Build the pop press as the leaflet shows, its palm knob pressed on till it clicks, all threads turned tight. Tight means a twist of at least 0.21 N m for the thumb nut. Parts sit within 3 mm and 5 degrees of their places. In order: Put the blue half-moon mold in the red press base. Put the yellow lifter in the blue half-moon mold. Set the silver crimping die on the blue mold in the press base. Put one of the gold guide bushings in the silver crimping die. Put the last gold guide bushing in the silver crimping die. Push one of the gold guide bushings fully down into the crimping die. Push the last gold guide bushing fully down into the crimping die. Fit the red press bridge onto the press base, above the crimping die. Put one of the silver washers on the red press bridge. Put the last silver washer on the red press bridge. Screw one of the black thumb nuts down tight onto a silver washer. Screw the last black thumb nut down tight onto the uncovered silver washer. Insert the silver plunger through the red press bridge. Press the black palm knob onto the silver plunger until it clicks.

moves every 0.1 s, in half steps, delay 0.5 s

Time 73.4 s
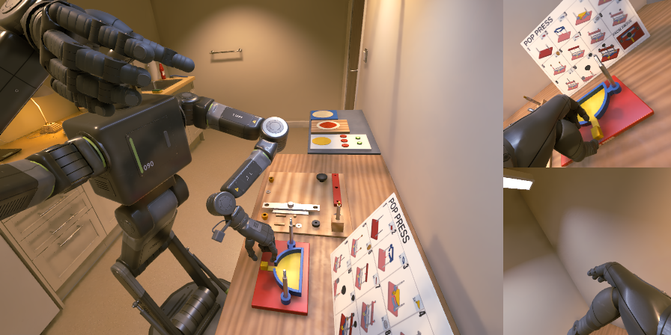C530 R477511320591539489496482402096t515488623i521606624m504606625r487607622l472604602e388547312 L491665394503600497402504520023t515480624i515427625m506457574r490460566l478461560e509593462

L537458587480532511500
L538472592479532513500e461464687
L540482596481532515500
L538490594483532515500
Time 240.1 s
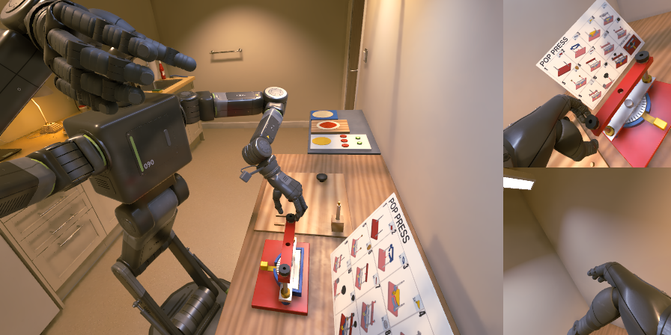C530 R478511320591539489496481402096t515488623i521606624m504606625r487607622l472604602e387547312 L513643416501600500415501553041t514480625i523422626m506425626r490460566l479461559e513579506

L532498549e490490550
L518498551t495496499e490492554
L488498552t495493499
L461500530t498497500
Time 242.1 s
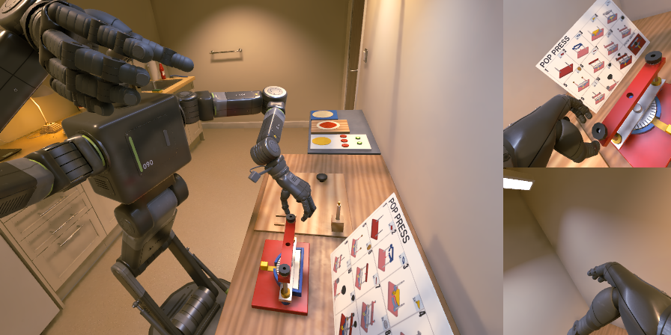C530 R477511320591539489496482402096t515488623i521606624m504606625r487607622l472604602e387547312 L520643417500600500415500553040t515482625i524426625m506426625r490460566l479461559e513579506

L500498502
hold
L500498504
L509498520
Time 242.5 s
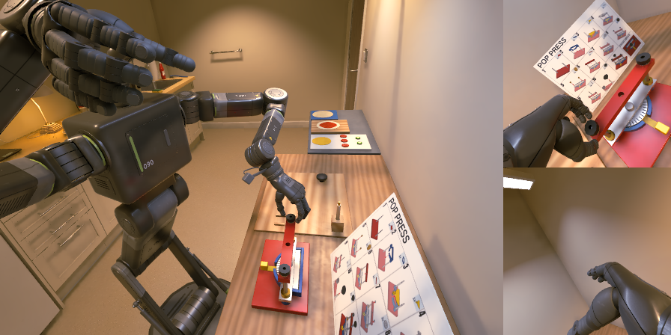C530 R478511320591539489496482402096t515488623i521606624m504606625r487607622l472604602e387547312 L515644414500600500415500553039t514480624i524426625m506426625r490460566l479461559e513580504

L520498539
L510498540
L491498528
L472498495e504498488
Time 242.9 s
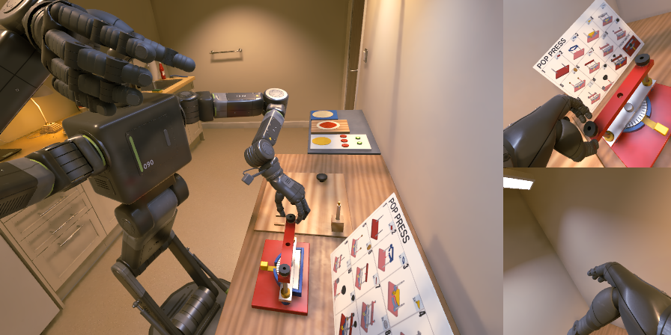C530 R478511320591539489496482402096t515488623i521606624m504606625r487607622l472604602e387547312 L515644414500600500415500553039t514480624i524426625m506426625r490460566l479461559e513580504

L467500467e512500456
L464498447
L462500444
L490498454i500505500
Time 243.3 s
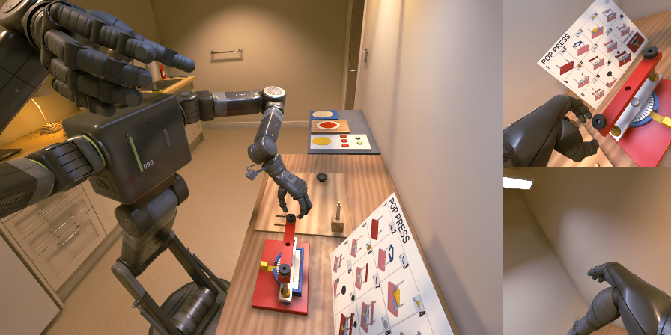C530 R478511320591539489496482402096t515488623i521606624m504606625r487607622l472604602e387547312 L518644420500600500415500553039t515480624i524426625m506426625r490460566l479461559e512580510

L523498467i500501500m501504500
L544498498
L539498528
L532500547e492490548
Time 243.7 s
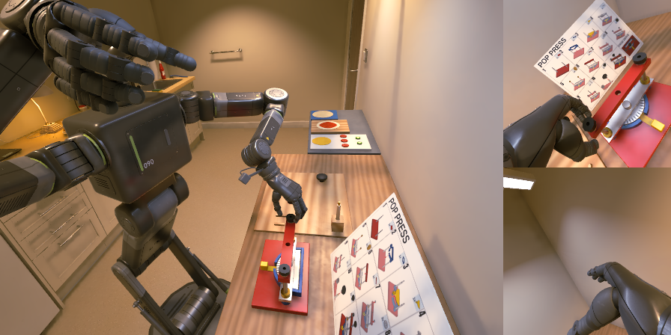C530 R478511320591539489496482402096t515488623i521606624m504606625r487607622l472604602e387546311 L513644414500600500415500553041t515480624i524424625m506423626r490460566l479461559e513580504

L528500551m500499500e490490550
L506498550t495495499e490490550
L476496543t497495499
L455498512t500499500
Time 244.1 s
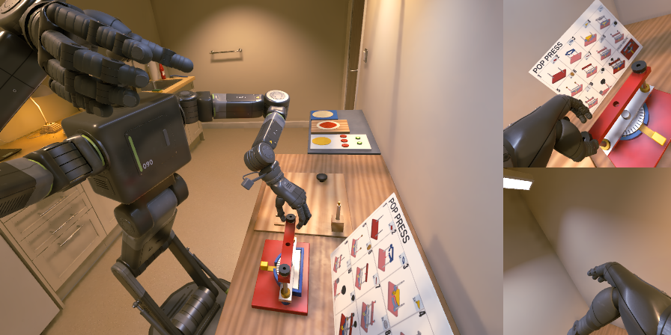C530 R477511319591539489496482402096t515488623i521606624m504606625r487607622l472604602e387546311 L516644409500600500415500553039t516480625i524426625m507427626r490460566l479461559e514581498

L457498476
L462498450
L464500445
L492500452i500505500
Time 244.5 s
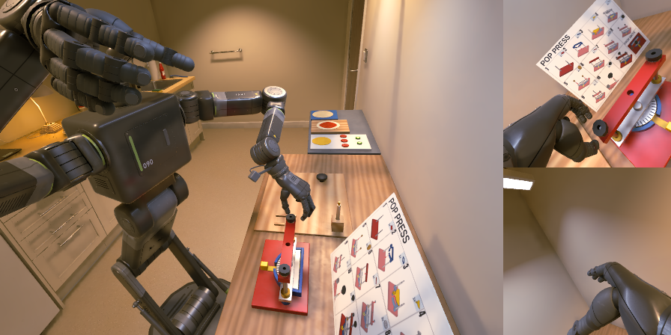C530 R477511320591539489496482402096t515488623i521606624m504606625r487607622l472604602e387546311 L520644417500600500415500553040t515481624i524426625m507426626r490460566l479461559e512579508

L523500467i500501500m500504499e505494472
L542498498
L539498528
L532498545
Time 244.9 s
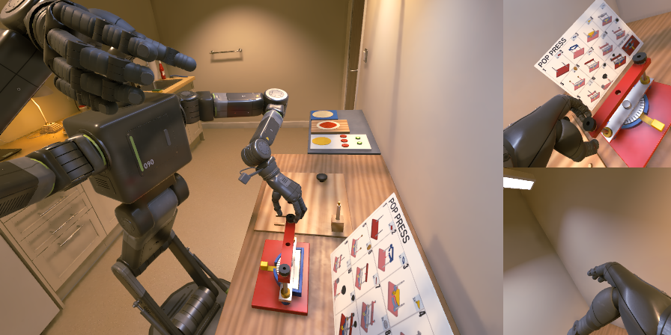C530 R478511320591539489496481402096t515488623i521606624m504606625r487607622l472604602e387546312 L513644414501600500415500553041t515480624i524424625m506423626r490460566l479461559e513580504

L528498551
L506498550t494495499
L476498543t496495499
L458498510t499499500
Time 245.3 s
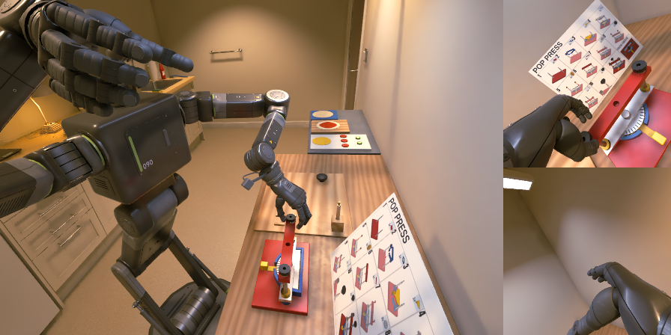C530 R477511319591539489496482402096t515488623i521606624m504606625r487607622l472604602e387546311 L516644409500600501415500553039t516480625i524426625m506426625r490460566l479461559e514580498

L457498476t501500500e509502464
L462498450
L462498444
L490500452i500505500m500501500
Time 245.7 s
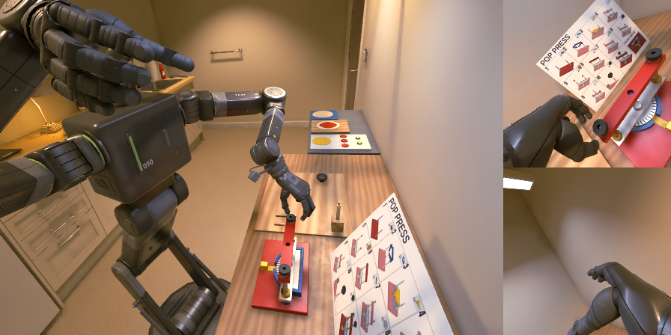C530 R478511320591539489496482402096t515488623i521606624m504606625r487607622l472604602e387546311 L519644419500600500415500553039t514480624i524426625m506426625r490460566l479461559e512580508

L523500465i500501500
L544498498
L539496528
L530498547e492490550
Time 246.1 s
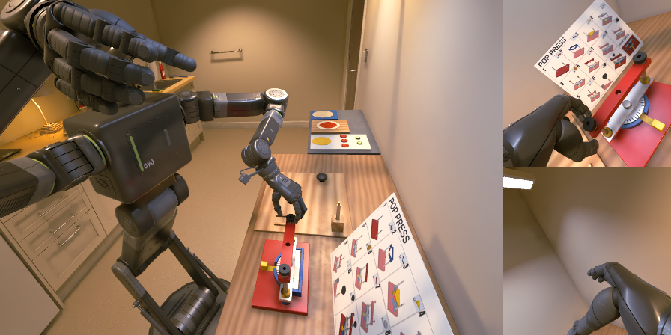C530 R478511320591539489496482402096t515488623i521606624m504606625r487607622l472604602e387547312 L513644414501600500415501553041t515480624i524424625m506424626r490460566l479461559e513580504

L528500549e492484550
L512500543t490498500e492490540
L489498526t492495500
L472498499t498498500
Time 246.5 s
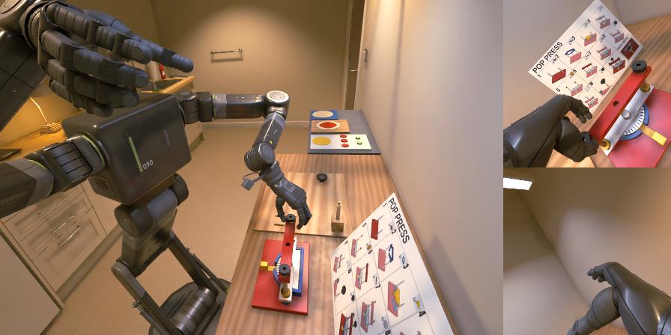C530 R477511319591539489496482402096t515488623i521606624m504606625r487607622l472604602e387546311 L516644409500600501415500553039t516480624i524426625m506426625r490460566l479461559e514581498

L473498479t501500500
L481498477
L490498488
hold
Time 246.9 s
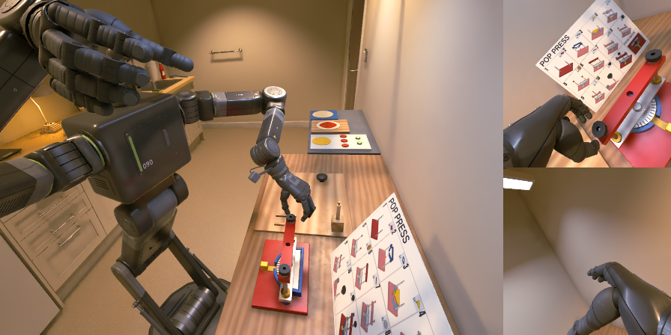C530 R477511320591539489496482402096t515488623i521606624m504606625r487607622l472604602e387546311 L520644417500600500415500553040t515481624i524426625m506426625r490460566l479461559e512579507

hold
hold
Lt500495500i500505500m500505500
L498496502
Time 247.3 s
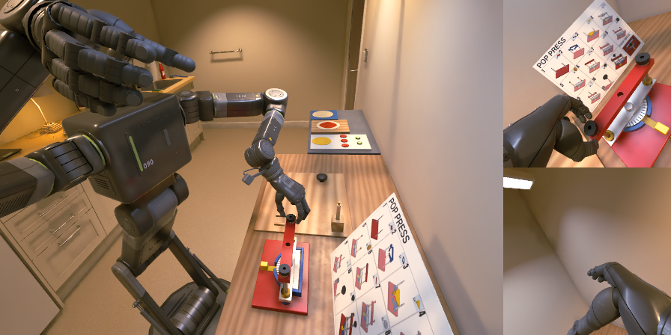C530 R478511320591539489496482402096t515488623i521606624m504606625r487607622l472604602e387546311 L515644414500600500415500553039t515480624i524426625m506426625r490460566l479461559e513580504

Lt500495500i500505500m500505500
Lt500495500i500505500m500505500
Lt500496500i500505500m500505500
Lt500496500i500505500m500505500
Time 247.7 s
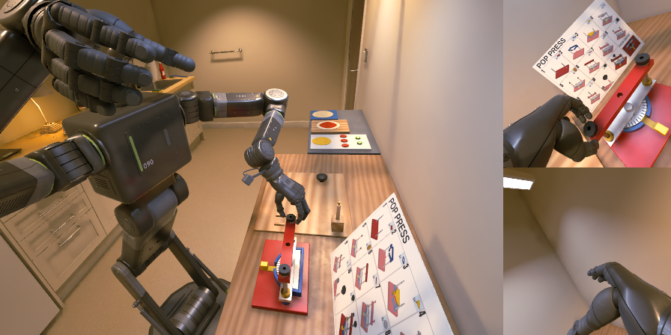C530 R478511320591539489496482402096t515488623i521606624m504606625r487607622l472604602e387546311 L515644414500600500415500553039t515480624i524426625m506426625r490460566l479461559e513580504

Lt501491498i499504499m500504498
Lt503474491i498512496m500512495r500500498l500499498
L498500502500508500500t505459480i497520492m499519490r500500497l501500497
L498498502500518500500t505456477i497523490m499521489r500500497l501499497
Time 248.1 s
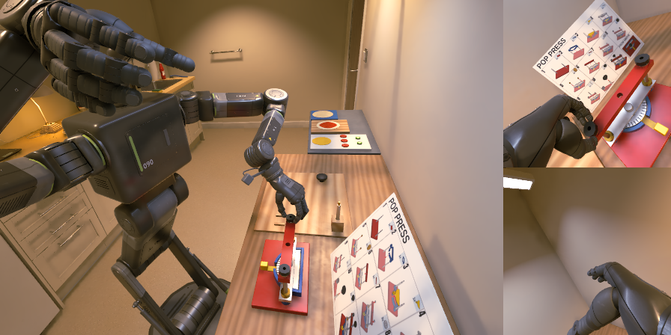C530 R478511320591539489496482402096t515488623i521606624m504606625r487607622l472604602e387546311 L515644414500600500415500553026t515474625i524433626m506433626r490460566l479461559e513580504

L500498502500536500500t505456477i497524490m499522489r500500497l501499497
L500496502500550500500m500521490r500500497
L500496500498560500500r500500497l500500498e493474538
L498498500498564502500t503457477r500500497l500500498
L494498500500564502500
L492498500500558500500r500499498l500499498
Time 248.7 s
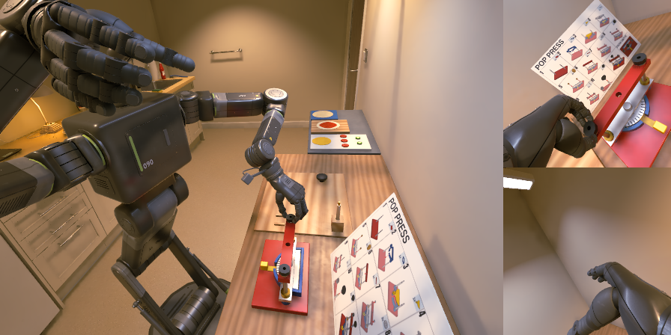C530 R478511320591539489496482402096t515488623i521606624m504606625r487607622l472604602e387546311 L515644414500600500418500557020t516470624i524435625m505436625r490460563l479461557e513580505

L492496498498540500500
hold
L488496500i493525490m497518491r499499499l500499499
L488496500500502500500
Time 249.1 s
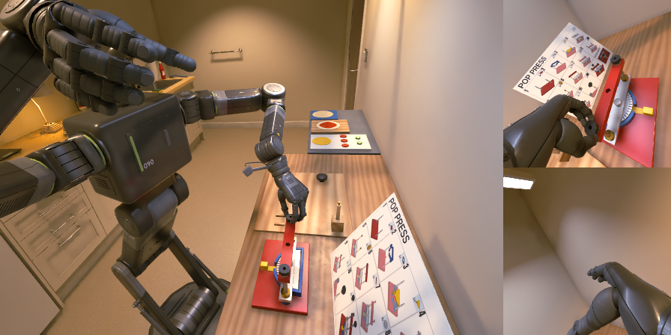C530 R478511320591539489496481402096t515488623i521606624m504606625r487607622l472604602e387547311 L516644415500600500444500583020t519471624i528435625m508437625r490460559l479460554e511576511

hold
Lt501477492i495513496m501510496
Lt502501500i499499500m502501500r501500500
Lt502502500i499498500m502499500
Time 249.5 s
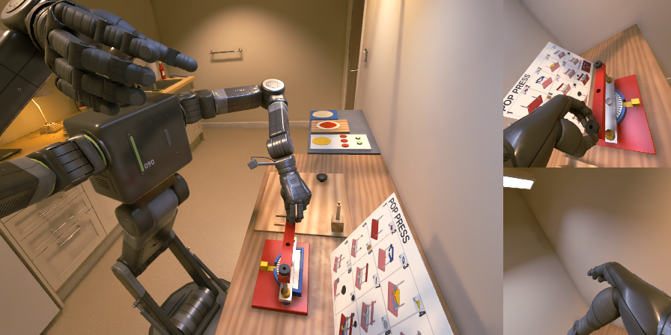C530 R478511320591539489496481402096t515488623i521606624m504606625r487607622l472604602e387546311 L517644415500600500469500595019t519470624i528434625m508438624r490459557l478459552e511573514

Lt501501500i500498500m501499500
Lt500501500i500498500m501498500
Lt500502500i500497500m501497500
Lt499508500i499492500m502491500r499500503l500502503
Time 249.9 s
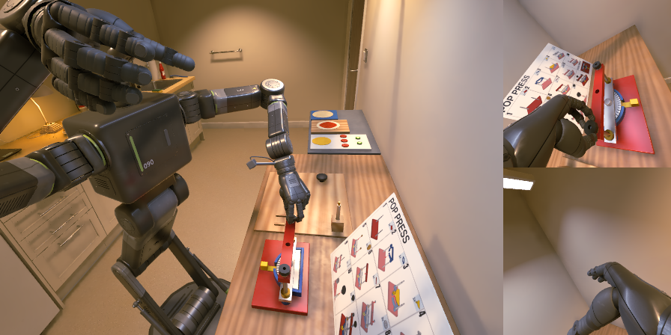C530 R478511320591539489496481402096t515488623i521606624m504606625r487607622l472604602e387546312 L516644415500600500469500595018t517470624i528435625m504438625r490458557l478458551e511573514

Lt498507500i497494500m501490499r499501504l500501503
Lt498505500i497497500l500501503
Lm499498500r500501505l501501505
Lt499500500i499501500
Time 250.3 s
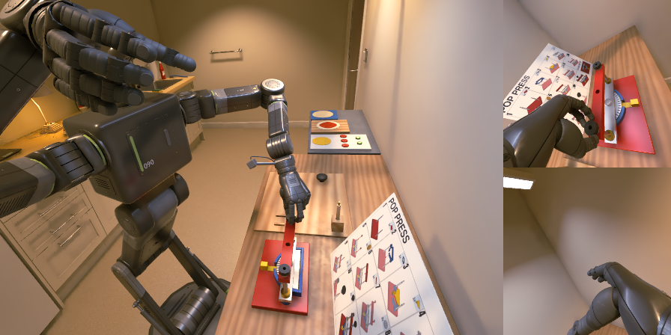C530 R478511320591539489496482402096t515488623i521606624m504606625r487607622l472604602e387546311 L516644415500600500469500595025t518473624i528432625m505436625r491458557l478458551e511573514

Lt499500500i499501500r500500504l501501504
Lr500500502
hold
L498498500500496500500r500500501
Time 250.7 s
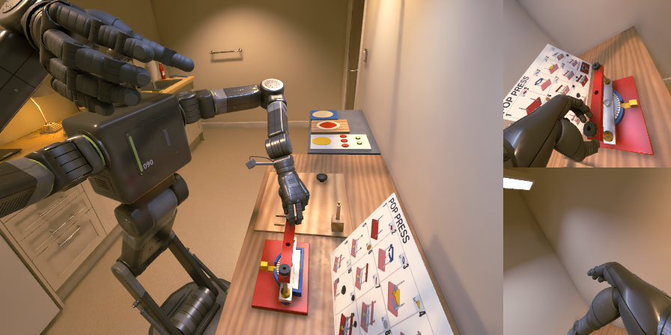C530 R477511320591539489496482402096t515488623i521606624m504606625r487607622l472604602e387546311 L515644414500600500470500595040t516480624i525425625m507425625r490459560l478459554e511573513

L498498500500492500500
L498498502500472500500
L498498502500440500500
L498498502500416500500e507528466
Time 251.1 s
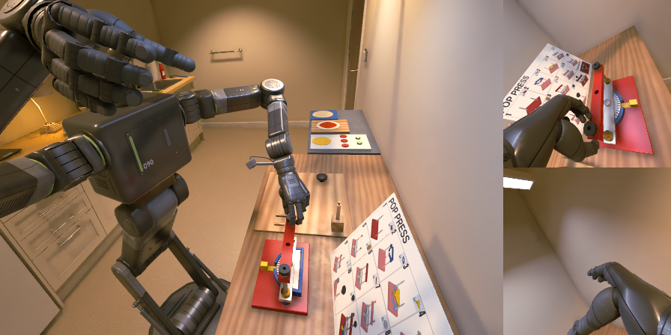C530 R478511320591539489496482402096t515488623i521606624m504606625r487607622l472604602e387547311 L515644414500600500469500595040t515481624i524426625m506426625r490460565l479461559e511573513

L498498500500406498500
L498496500500422498500
L498498500500458498500
hold
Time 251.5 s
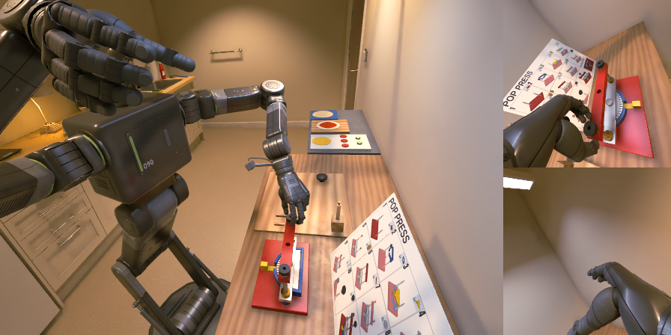C530 R478511320591539489496482402096t515488623i521606624m504606625r487607622l472604602e387546311 L515644414500600500458500591040t515481624i524426625m506426625r490460566l479461559e511574513

hold
hold
Lt500495500i500505500m500504500
hold
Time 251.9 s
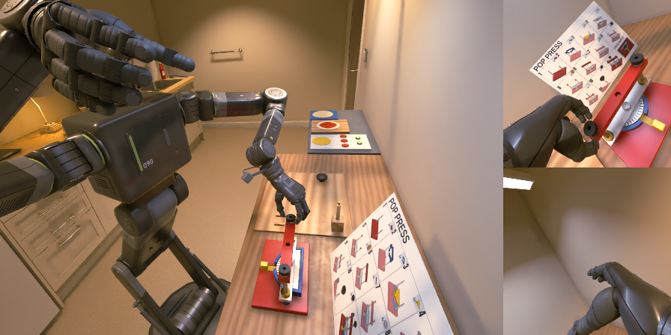C530 R478511320591539489496482402096t515488623i521606624m504606625r487607622l472604602e387546311 L515644414500600500416500555040t515481624i524426625m506426625r490460566l479461559e513580505

Lt500495500i500505500m500504500
Lt500496500i500505500m500504500
Lt500496500i500505500m500504500
Lt500496500i500501500m500504500
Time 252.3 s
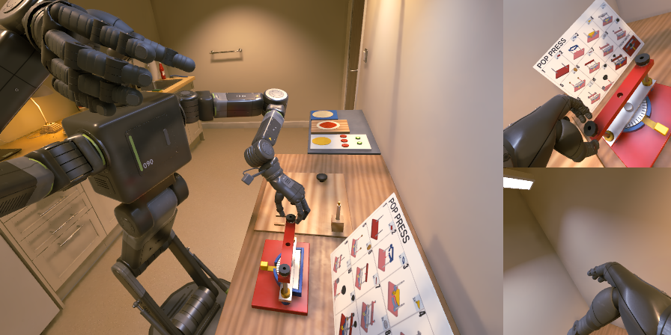C530 R478511320591539489496482402096t515488623i521606624m504606625r487607622l472604602e387546311 L515644414500600500415500553039t515480624i524427625m506426625r490460566l479461559e513581504

Lt500501500m500504501
Lm500502501
Lt501482495i498511497m500507497r500500499l500500499
L498498502t503468488i498517494m500513493r500500497l500500497
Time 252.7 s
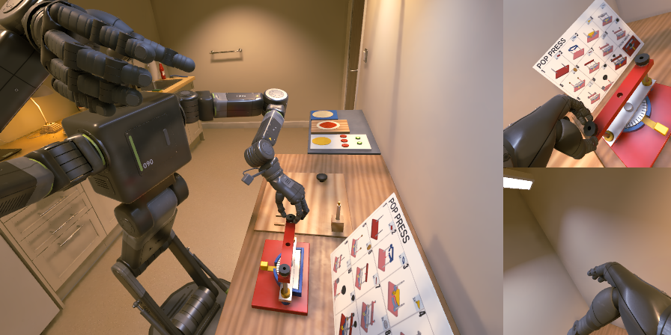C530 R478511320591539489496482402096t515488623i521606624m504606625r487607622l472604602e387546311 L515644414500600500415500553027t515474624i524433626m506432625r490460566l479461559e513580504

Lt503471489i498516495l501500497
Lt503468487i497518494m499514494r500500497
Lt504464484i496520493m499515493r500500497l501499497
hold
Lr500500497l500500498
